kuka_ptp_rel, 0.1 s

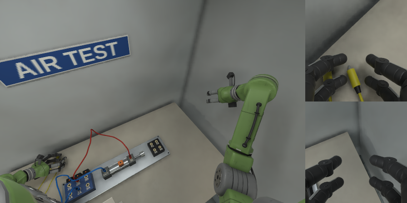R joints 20 -7 67 77 65 -128 119, 589 -293 387, 61 13 -78, 14 -99 -5, 39, tips 18 -28 147, 18 27 146, -18 28 147, -18 -28 147. L joints 73 21 25 18 78 -94 4, 389 565 27, 68 -32 -66, -42 -91 0, 26, tips 18 21 147, 18 -21 146, -18 -21 147, -18 21 146. Torso joints 838. Base. Camera 112 3 864, 68 2 -73, 3 -100 0

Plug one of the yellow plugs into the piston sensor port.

R: GRIP(39.7)
L: PTP_REL {A1 -0.01, A2 0.47, A3 -0.44, A4 -0.16, A5 -0.03, A6 0.13, A7 -0.16}
L: GRIP(17.6)
